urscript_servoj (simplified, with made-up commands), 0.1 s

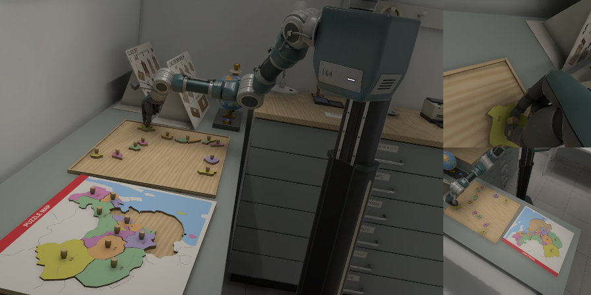R joints -16 39 47 71 7 -69 60, 199 -747 36, 0 0 -100, -21 -98 0, 2, tips 15 34 124, 16 57 125, 6 44 69, -9 40 62, -21 39 55. Torso joints 777. Base. Camera 1080 677 564, -63 -70 -33, -76 63 14
servoj([-0.2878, 0.6841, 0.8225, 1.2412, 0.1142, -1.2037, 1.0543])
rq_move(251)
set_thumb([0.015, 0.034, 0.124])
set_index([0.016, 0.057, 0.125])
set_middle([0.006, 0.044, 0.069])
set_ring([-0.009, 0.040, 0.062])
set_little([-0.021, 0.039, 0.055])
set_torso([0.777])
set_base([0.000, 0.000, 0.0000])

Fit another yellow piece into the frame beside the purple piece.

servoj([-0.2892, 0.6850, 0.8246, 1.2433, 0.1156, -1.2058, 1.0529])
rq_move(255)
set_thumb([0.015, 0.041, 0.122])
set_index([0.017, 0.051, 0.123])
set_middle([0.006, 0.044, 0.067])
set_ring([-0.009, 0.040, 0.059])
set_little([-0.021, 0.039, 0.054])
set_base([0.000, 0.000, -0.0004])
